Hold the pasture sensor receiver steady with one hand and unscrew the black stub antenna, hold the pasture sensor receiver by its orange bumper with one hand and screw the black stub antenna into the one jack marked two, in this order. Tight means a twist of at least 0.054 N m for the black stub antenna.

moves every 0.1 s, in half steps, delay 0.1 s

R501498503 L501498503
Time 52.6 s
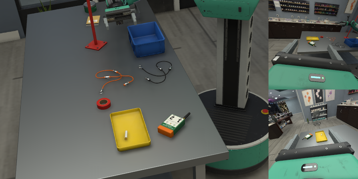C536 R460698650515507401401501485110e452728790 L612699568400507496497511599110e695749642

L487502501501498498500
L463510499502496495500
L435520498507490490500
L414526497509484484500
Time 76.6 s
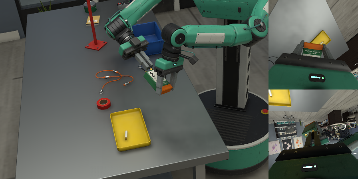C536 R488714586554546429572518567008e450728709 L499726563478595481434470431065e591700616

R502498501442450577500
R504496502442450577500
R504496502439450578500
R504498502439450578500
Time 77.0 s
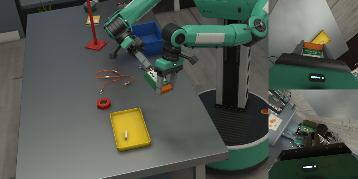C536 R488714586554546429517576562008e449727709 L499726563477595481434470431065e591700616

R504498502442450577500
R502498501442450577500
R502498501441448579500
R504498502441450579500
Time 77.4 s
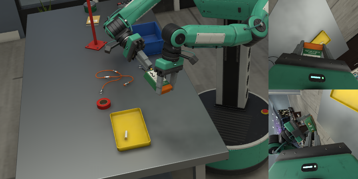C536 R487714586554546430451585518008e449726709 L499726563478596481434470431065e591700616

R504496502440450576500
R504498502442448577500
R502498501442450577500
R502498501440450576500
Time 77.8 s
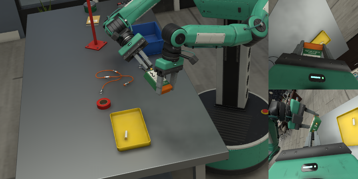C536 R488714586554546430416539462008e449725709 L499726563477596481434471431065e591700616

R504498502441448579500
R504498502441450579500
R504498502442450577500
R502498501442448577500
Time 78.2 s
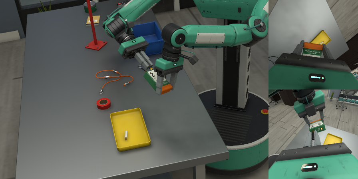C536 R488714586554546429436468430008e448725709 L499726563477595481434470431065e591700616

R502498501442448577500
R502498501441450579500
R503498503441450579500
R501496503442450577500
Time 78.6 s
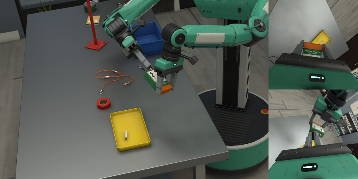C536 R487714586554546429497417444008e448725710 L499726563477595481434470431065e591700616

R501496503442450577500
R501496503441450579500
R501496503441450579500e504504495
R501496503442450577500
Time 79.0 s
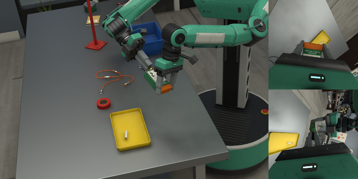C536 R487714586554546429560420493008e448725710 L499726563477595481434470431065e591700616

R501496503454462560500
R501498503478482530500
R501496503494496508500
R501496503
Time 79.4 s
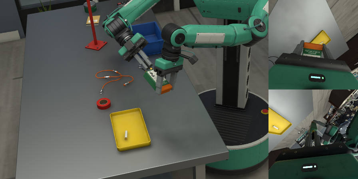C536 R487714586554546429578441521008e448725710 L499726563477595481434470431065e591700616

hold
R501498503500500500510
R501498503500500500507
hold
hold
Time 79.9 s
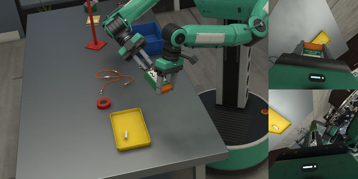C536 R487714586554546429578441521015e448725710 L499726563478596480434471431065e591700616

R504496502514512482500
R504496502538532453500
R504498502552546431500
R504498502557552425500
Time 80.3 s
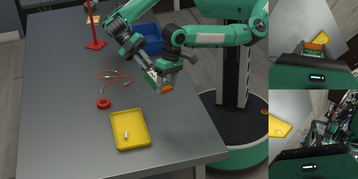C536 R487714586554547430563423497015e448725710 L499726563478596480434470431065e591700616

R502498501558552423500
R502496501558550423500
R504498502558550423500
R504498502560552424500
